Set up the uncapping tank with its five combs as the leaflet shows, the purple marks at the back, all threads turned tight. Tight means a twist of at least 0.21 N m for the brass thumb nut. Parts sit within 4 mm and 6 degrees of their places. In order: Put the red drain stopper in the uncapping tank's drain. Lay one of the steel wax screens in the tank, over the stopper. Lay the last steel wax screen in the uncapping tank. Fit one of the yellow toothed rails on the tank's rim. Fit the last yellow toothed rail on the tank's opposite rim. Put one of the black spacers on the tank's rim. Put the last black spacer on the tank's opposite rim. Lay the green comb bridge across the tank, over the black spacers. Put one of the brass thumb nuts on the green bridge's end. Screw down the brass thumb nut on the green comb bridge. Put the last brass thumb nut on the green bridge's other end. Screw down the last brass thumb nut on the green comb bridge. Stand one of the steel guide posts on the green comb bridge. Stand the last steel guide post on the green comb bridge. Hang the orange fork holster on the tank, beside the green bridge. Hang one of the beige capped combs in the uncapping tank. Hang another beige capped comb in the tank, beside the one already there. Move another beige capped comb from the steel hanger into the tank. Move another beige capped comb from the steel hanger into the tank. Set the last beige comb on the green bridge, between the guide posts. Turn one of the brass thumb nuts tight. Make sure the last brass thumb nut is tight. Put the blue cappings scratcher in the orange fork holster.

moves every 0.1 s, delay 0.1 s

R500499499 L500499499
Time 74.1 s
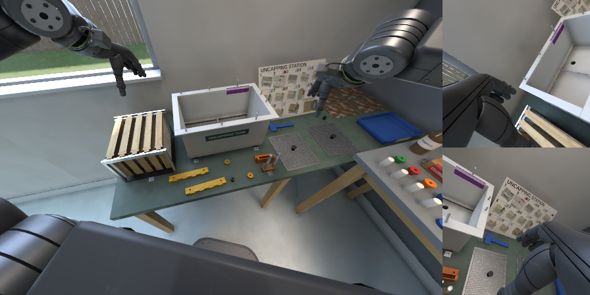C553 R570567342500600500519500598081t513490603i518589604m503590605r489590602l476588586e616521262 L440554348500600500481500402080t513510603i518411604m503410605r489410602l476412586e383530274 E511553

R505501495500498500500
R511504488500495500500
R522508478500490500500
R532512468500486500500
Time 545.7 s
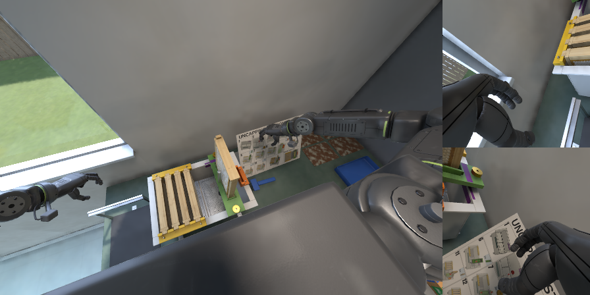C558 R556643349500600499418501557040t513513604i519566605m506565605r492534555l482533550e617554292 L387633288500600500473500404042t513488604i520433606m505433605r492467556l482467550e377555199 E481557

hold
hold
hold
hold
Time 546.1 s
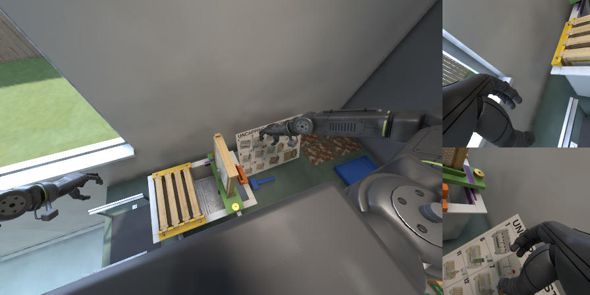C557 R556642351500600500418500557040t513513604i519566605m506565605r492534555l482533550e615555296 L386632290500600500473500404042t513488604i520433606m505433605r492467556l482467550e376556202 E481557

hold
hold
R500499497500499500500i500499500
R494499497500495500500
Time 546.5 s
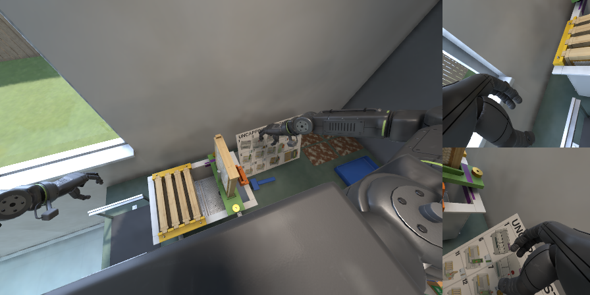C558 R556642350500600500418500557040t513513604i519566605m506565605r492534555l482533550e616555294 L386632290500600500473500404042t513488604i520433606m505433605r492467556l482467550e377555201 E481557

R486499497500489500500
R479499496500484500500 L500500501
R474499495500480500500
R472498493500479501500
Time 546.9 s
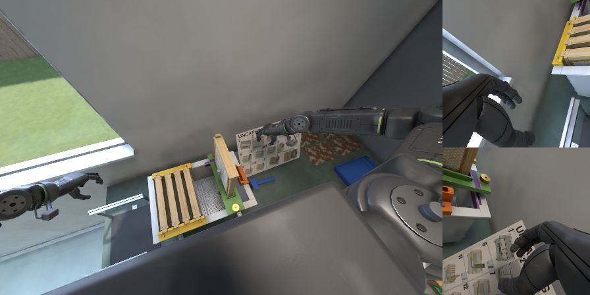C558 R550642349500600499411501545040t513513604i519565605m506565605r492534555l482533550e613555298 L386632290500600500473500404042t513488604i520433606m505433605r492467556l482467550e376556201 E481557

R472498492500478501500
R472498493500478501500
R472498493500477500500
R472498494500478500500
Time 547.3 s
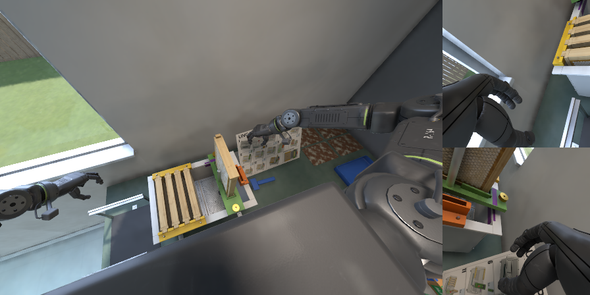C558 R540642347500600500402500519040t513513604i519565605m506565605r492534555l482533550e608557305 L386632290500600500473500404042t513488604i520433606m505433605r492467556l482467550e377556202 E481557

R472498493500478500500
R472499493500478500500e478504521
R472498493500478500500e477503521
R472498493500478501500e475505521
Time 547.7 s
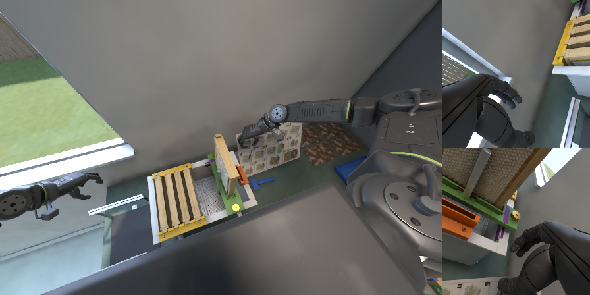C558 R530642345500600500400500491040t513513604i519565605m506565605r492534555l482533550e601559312 L386633290500600500473500404042t513488604i520433606m505433605r492467556l482467550e377556201 E481557

R472498494500478501500e474507520
R472498494500478500500e472506520
R472498494501478500500e470505520
R472499493501478500500
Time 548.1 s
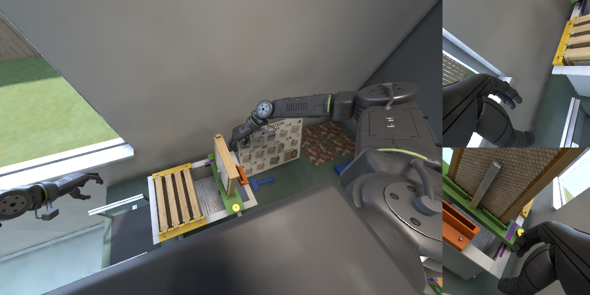C558 R520641343500600499407500464040t513513604i519565605m506565605r492534555l482533550e592560318 L386632290500600500473500404042t513488604i520433606m505433605r492467556l482467550e377556201 E481557

R472498493500477500500
R472498493500478500500
R472498493500478500500
R472499493500478501500
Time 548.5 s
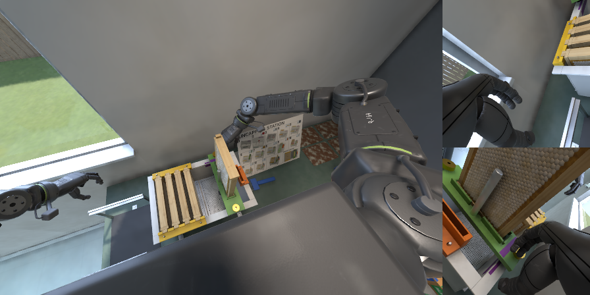C558 R509641341500600500420500440040t513513604i519565605m506565605r492534555l482533550e581563324 L387632290500600500473500404042t513488604i520433606m505433605r492467556l482467550e377556201 E481557

R473499493500478501500
R473499493500478500500
R474499494500479500500e461502510
R481505495500484500500
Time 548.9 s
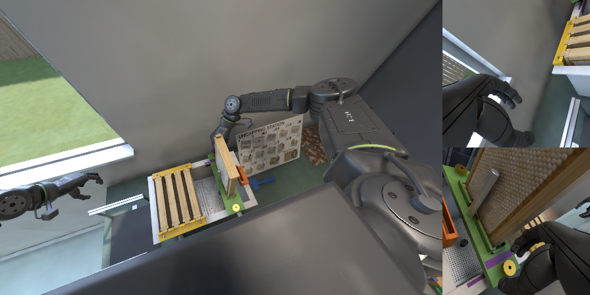C558 R499641339500600500440500420040t513513604i519565605m506565605r492534555l482533550e568565328 L387632290500600500473500404042t513488604i520433606m505433605r492467556l482467550e377555201 E481557

R489511497500491500500
R496511498500496500500
hold
hold
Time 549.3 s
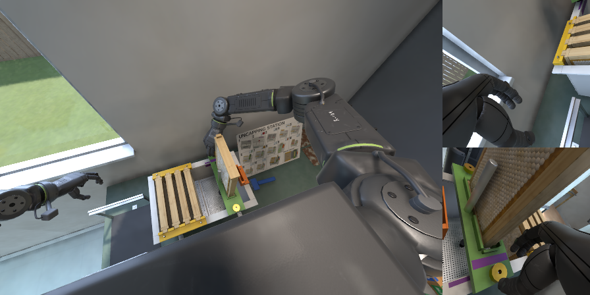C558 R495644338500600499450499414040t513513604i519565605m506565605r492534555l482533550e562567329 L387632290500600500473500404042t513488604i520433606m505433605r492467556l482467550e377555201 E481557

hold
hold
R502505500501500500500
R503510501
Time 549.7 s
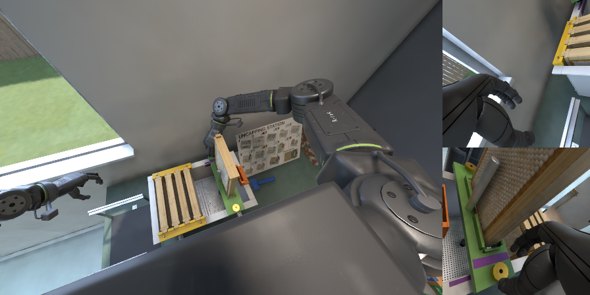C558 R495644338500600499450500414040t513513604i519565605m506565605r492534555l482533550e562567329 L387632290500600500473500404042t513488604i520433606m505433605r492467556l482467550e377555201 E481557

R503514501
R503515501501500501500
R502515500
R502512499
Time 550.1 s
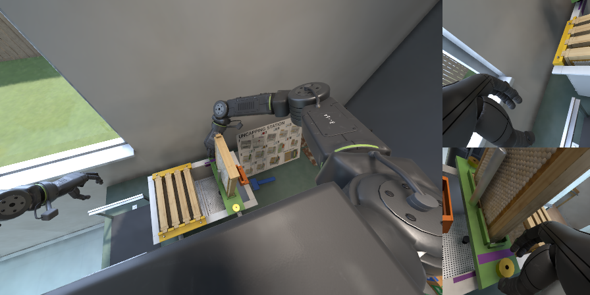C558 R496649338500600500450500413040t513513604i519565605m506565605r492534555l482533550e561570328 L387632290500600500473500404042t513488604i520433606m505433605r492467556l482467550e377555201 E481557

R501507499
R501503499
hold
hold
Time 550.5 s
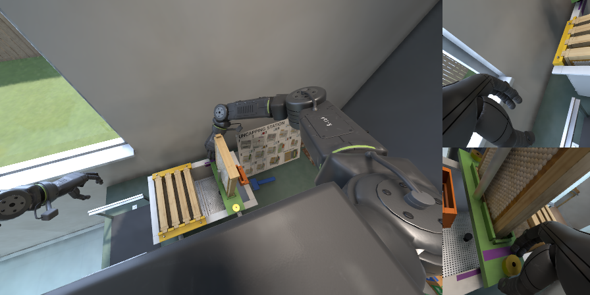C558 R496652339499600501450500413040t513513604i519565605m506565605r492534555l482533550e561571328 L387632290500600500473500404042t513488604i520433606m505433605r492467556l482467550e377555201 E481557

hold
hold
R502499500
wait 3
Rt500505500i500495500m500495500
hold
Rt500505500i500495500m500495500
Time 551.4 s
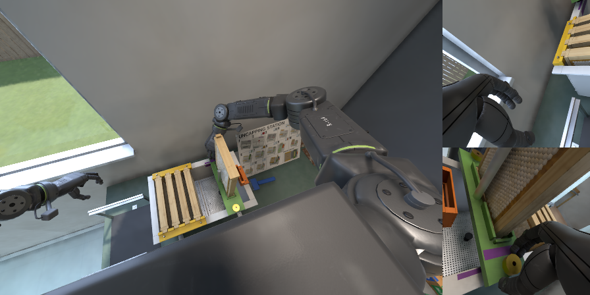C558 R496652339499600501450500414033t513516604i519561605m506562605r492534555l482533550e561571328 L387632290500600500473500404042t513488604i520433606m505433605r492467556l482467550e377555201 E481557

Rt500504500i500495500m500495500
Rt500504500i500495500m500495500
Rt500504500i500494500m499500500
Rt500504500i500499500m500501500
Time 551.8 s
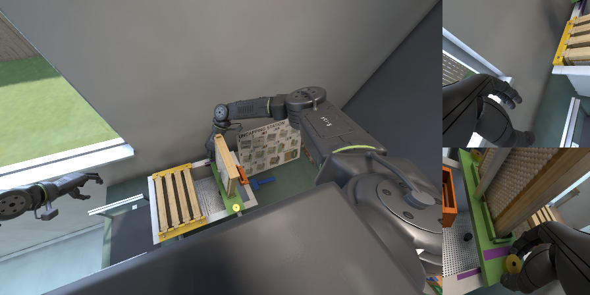C558 R496652339499600501450500414024t513521605i520557606m506558606r492534555l482533550e561571328 L387632290500600500473500404042t513488604i520433606m505433605r492467556l482467550e377555201 E481557

Rt500505500
hold
Rt500505499i500493499m500496499
Rt501513496i499488497m499492497r500500498l500500498
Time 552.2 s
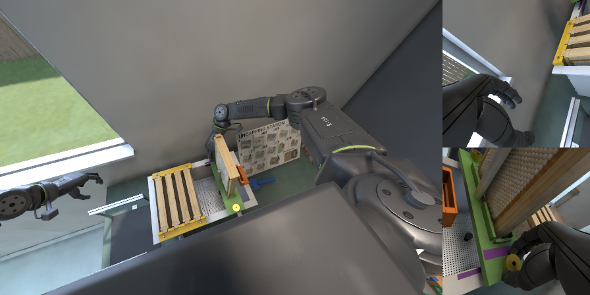C558 R496652339499600501450500414022t513524605i520557606m506559606r492534555l482533550e561571327 L387632290500600500473500404042t513488604i520433606m505433605r492467556l482467550e377555201 E481557

Rt502520493i498485496m499488496
R501500500500504500500t502522491i498486495m499488496r500500497l501500498
R501499500500510500500t502524491i498485495m500488496l501500498
R501499500500516500500r500500498
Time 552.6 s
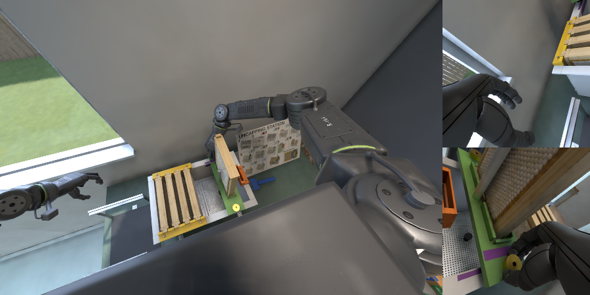C558 R496652339500600501446500416019t512525604i521554606m505558605r492534553l483533548e562571328 L387632290500600500473500404042t513488604i520433606m505433605r492467556l482467550e377555201 E481557

R501499500500519500500t504527488i497484494m500485494r500500498l500500498e513496499
R501499500500520500500t505530486i496483493m499484493r500500498l500500498
R501499500500520500500t507532485i496482493m498482493r500500498
R500499501500520500500r500500498l500501498
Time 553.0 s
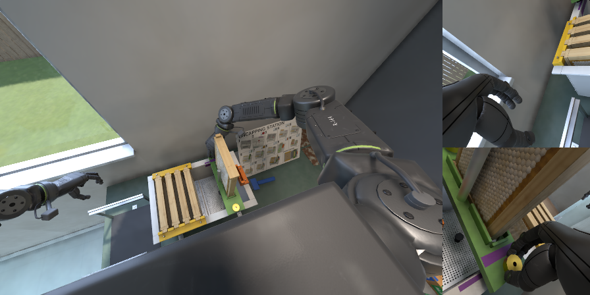C557 R496652339500600500428501431018t509525604i520553605m506558605r492534550l483533545e567570327 L387632290500600500473500404042t513488604i520433606m505433605r492467556l482467550e377556202 E481557

R500499501500520501500t510531485m498481492r500500498
R500499502500517501500
R500499501501513500500
R500499501501510500500t512531485r499501499l500501499
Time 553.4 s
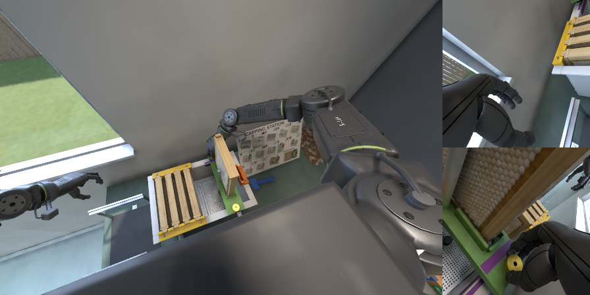C557 R496652339500600500416500447017t508526604i521553605m504558605r492534548l482534544e571569326 L386632290500600500473500404042t513488604i520433606m505433605r492467556l482467550e377556202 E481557

R500499501501508500500e502495501
R500499501500507500500
R500499501500507500500
R500499501500508501500t513531485i496482492r500501499
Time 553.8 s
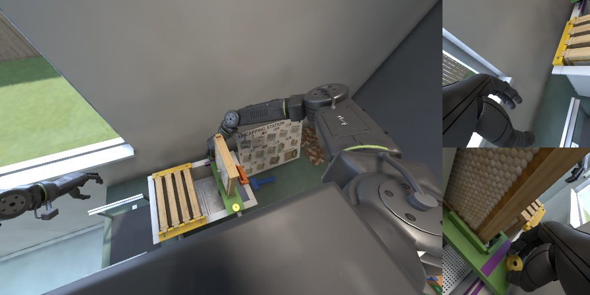C557 R496652339500600500411500454017t508526604i522553605m504558605r491535548l482535543e572568326 L386632290500600500473500404042t513488604i520433606m505433605r492467556l482467550e377556202 E481557

R500499502501508501500
R500499501501507500500
R500499501500507500500t514531484i494481492r500501500
R500499501500507500500
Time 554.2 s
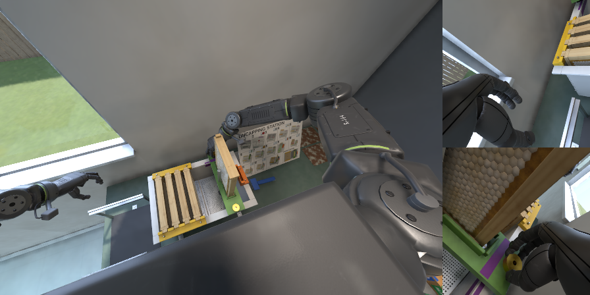C557 R496652339500600501408500461016t509526604i524551605m504557605r491536547l482535543e573567326 L387632290500600500473500404042t513488604i520433606m505433605r492467556l482467550e377556202 E481557

R500499500500507500500
R501499499500510500500t514531484i490480491
R501499499500514500500
R501499499500518500500t515531484i490479490e500485503
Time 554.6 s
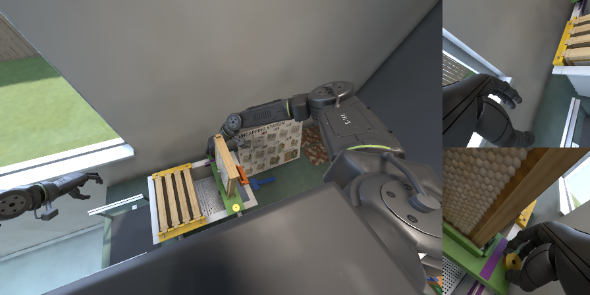C558 R496652339500600500404500472015t510526604i526551605m504557605r491536547l482535543e574566326 L387632290500600500473500404042t513488604i520433606m505433605r492467556l482467550e377555201 E481557

R501499500501520500500
R501499501501518500500e494483505
R501499502500513500500t516532483i494478490
R501500500500497500500e501504499
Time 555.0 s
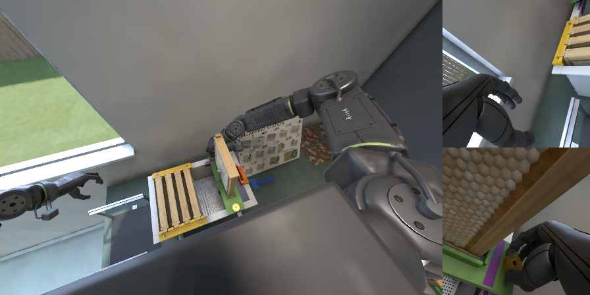C557 R496652339500600500400500492017t510526604i521554606m503557605r491536547l482535543e574560328 L387632290500600500473500404042t513488604i520433606m505433605r492467556l482467550e377556202 E481557

Ri495478490e500506499
Ri498479491
Rt513532483i496478490
Ri492478489m502485493
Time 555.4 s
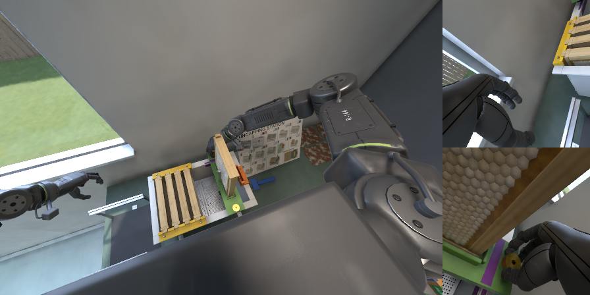C558 R496652338500600500401501485017t515525604i523554606m503555605r491536547l482535543e574562326 L387633290500600500473500404042t513488604i520433606m505433605r492467556l482467550e377556201 E481557

R501499498500500500500t510532484i494477490
hold
Ri496478491
hold
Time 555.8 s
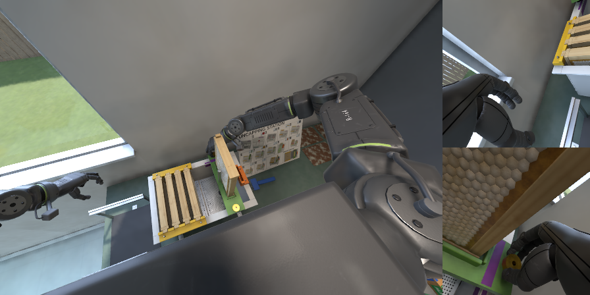C558 R496652338500600500401500485018t514525604i522554606m505556605r491536547l482535543e574562326 L387633290500600500473500404042t513488604i520433606m505433605r492467556l482467550e377556201 E481557

hold
Rt507521492i496486495m500490496
Rt501504499i499498499m500498499
Rt500499500i500501500m500501500
Rt501499500i500501500m501501500
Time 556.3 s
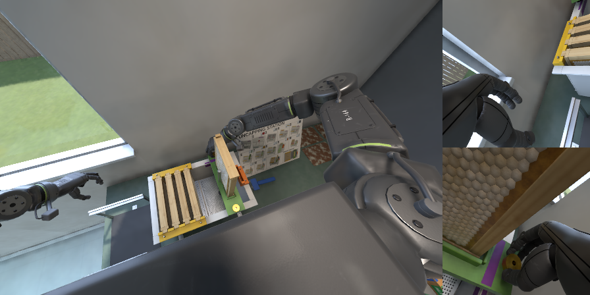C558 R496652338501600500401501485021t513524604i522556606m504558605r491536547l482535543e574562327 L387633290500600500473500404042t513488604i520433606m505433605r492467556l482467550e377555201 E481557

Rt501498500i499502500m501501500
Rt501498500i499502500m500502500
Rt500492500i499507500m500507500r500500501l500500501
Rt500491500i499509499m500510499r500497503l500499503
Rt499494500i499506499m501507499r500498505l501498503
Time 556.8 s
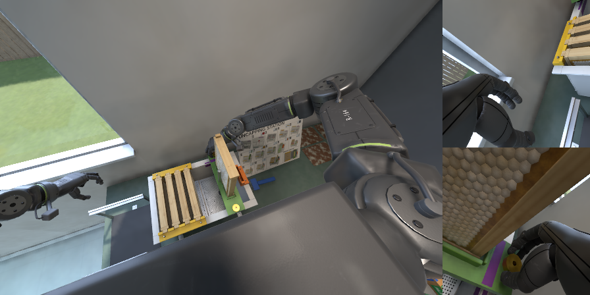C558 R496652338501600500401501485031t514518604i521561606m505563605r492536548l482535543e574562327 L387633290500600500473500404042t513488604i520433606m505433605r492467556l482467550e377556201 E481557

Ri499502500m501501500r500499503l500499504
R501496500m500496500r500500502
R501489500500501500500r500500502l500500503
R506483500500503500500i500499500m500498500
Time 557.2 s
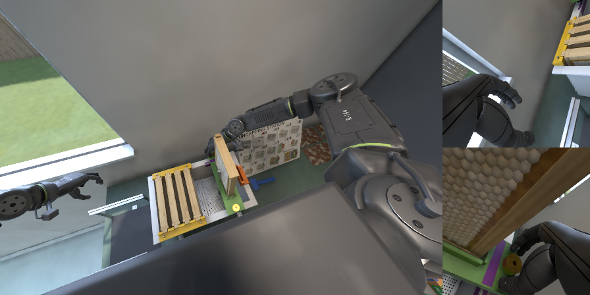C558 R496651338501600500401501485039t513514604i520565606m505566605r492534552l482533548e574561327 L387633290500600500473500404042t513488604i520433606m505433605r492467556l482467550e377556201 E481557

R516480502500506500500r500500502
R529482504500510500500r500500502e533489488
R543487507500515501500e544497480
R553493509500519500500l500500501e549501474
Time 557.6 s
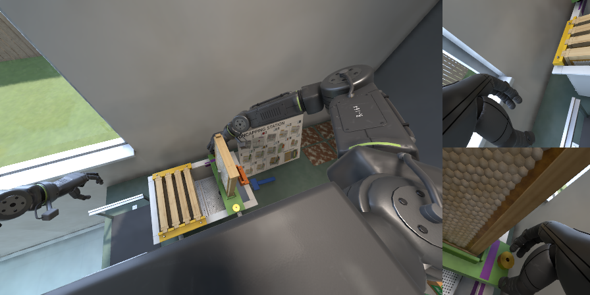C558 R502645340501600500400501494038t513514604i520564606m505565605r492534555l482533549e584557323 L387633290500600500473500404042t513488604i520433606m505433605r492467556l482467550e377555201 E481557

R559497510500521500500e549500470
R559498510500521500500e545500468
R558497510500521500500e540497468
R557497510500521500500
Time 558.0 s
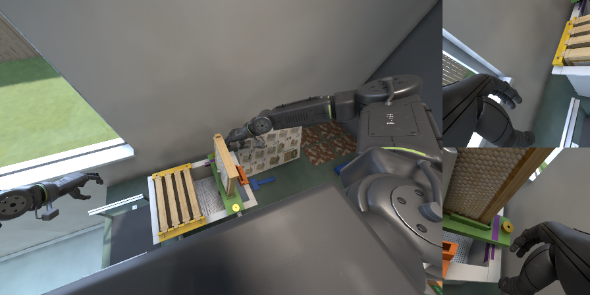C558 R522643344500600500402500520038t513514604i520564606m505565605r492534555l482533550e601556312 L386632290500600500473500404042t513488604i520433606m505433605r492467556l482467550e376556201 E481557

R557498510500521500500
R557498509500520500500
R556498509500519500500
R550497508500517500500
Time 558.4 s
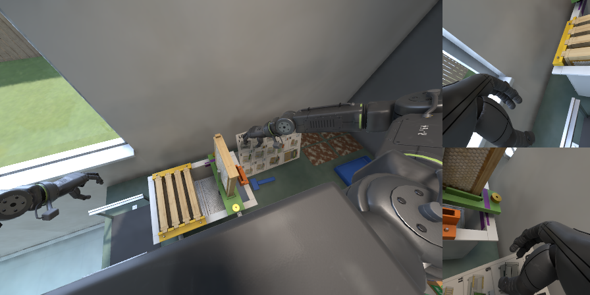C558 R542643348500600500410500544038t513514604i520564606m505565605r492534555l482533550e612555300 L386633290500600500473500404042t513488604i520433606m505433605r492467556l482467550e377556201 E481557

R538498507500514499500
R525499504500509499500
R513500502500505499500
hold
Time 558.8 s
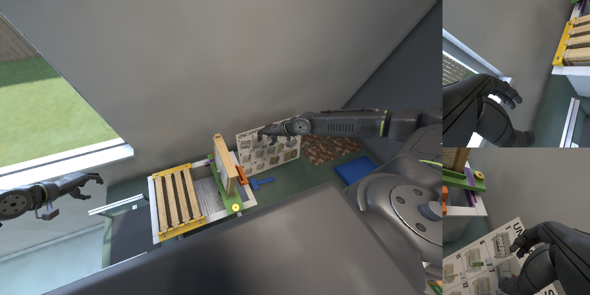C557 R555642350500600500418500558038t513514604i520564606m505565605r492534555l482533550e616555294 L386633290500600500473500404042t513488604i520433606m505433605r492467556l482467550e376556202 E481557

hold
R500499499
hold
B498499500
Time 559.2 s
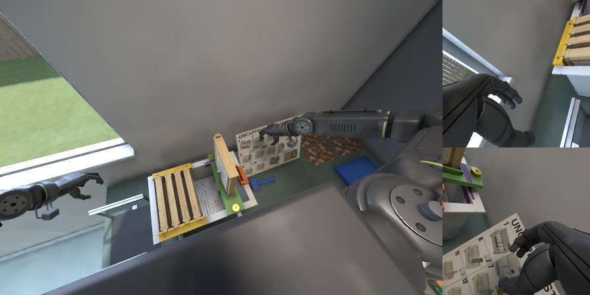C558 R556642350500600500419500559038t513514604i520564606m505565605r492534555l482533550e616555294 L386633290500600500473500404042t513488604i520433606m505433605r492467556l482467550e376556202 E481557

B490497500
B477493500
B463489500
B453486500
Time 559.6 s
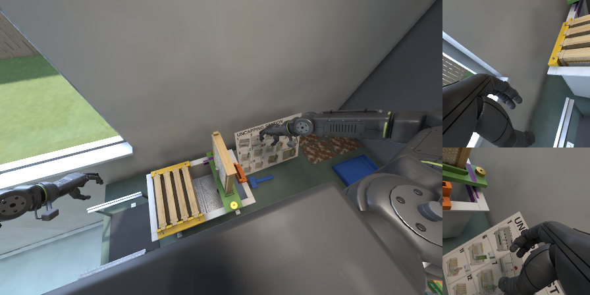C558 R557642349501600500419501559038t513514604i520564606m505565605r492534555l482533550e619554290 L387633288500600499473499404042t513488604i520433606m505433605r492467556l482467550e379555198 E481557

B446484500
B442483500
B441483500
B445484500
